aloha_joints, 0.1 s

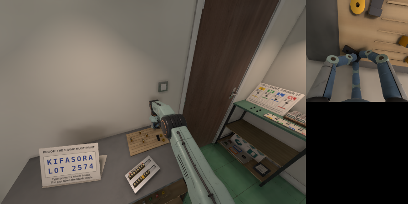R joints 6 66 40 -3 66 -73, 693 -89 36, 4 -6 -100, 38 92 -4, 12, tips 0 -9 143, 16 5 145, -15 5 145. Torso joints 301. Base. Camera 55 178 726, 80 -31 -52, -36 -93 0
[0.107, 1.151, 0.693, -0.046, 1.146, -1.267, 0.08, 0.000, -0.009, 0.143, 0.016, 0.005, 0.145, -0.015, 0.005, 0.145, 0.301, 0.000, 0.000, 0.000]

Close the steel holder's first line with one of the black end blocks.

[0.105, 1.101, 0.744, -0.046, 1.144, -1.278, 0.00, 0.000, -0.007, 0.142, 0.003, 0.002, 0.140, -0.003, 0.003, 0.140, 0.301, 0.000, 0.000, 0.000]
